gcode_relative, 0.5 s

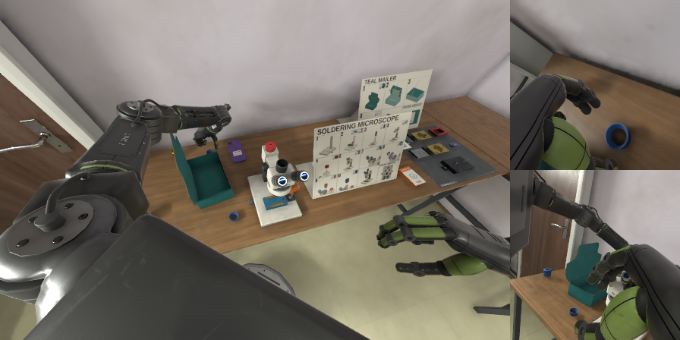R 255 -163 332, -35 62 -70, 30 79 54, 46, tips 15 16 124, 24 77 126, 7 77 125, -10 40 66, -21 39 59. L 521 502 69, 0 1 -100, 19 -98 -1, 65, tips 15 -7 124, 24 -87 125, 7 -86 125, -10 -40 66, -21 -39 59. Base. Head 26 53. Camera 89 33 663, 53 27 -80, 44 -90 0

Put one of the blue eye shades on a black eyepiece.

T1 G91 G1 X-0.3 Y0.0 Z0.1 A0.0 B0.0 C0.0 S46.3
T2 G91 G1 X0.6 Y0.8 Z-15.0 A0.0 B0.0 C0.0 S55.4
T2 M100 (thumb) -0.1 -5.7 0.1
T2 M100 (index) 0.1 5.6 0.2
T2 M100 (middle) 0.0 5.0 0.0
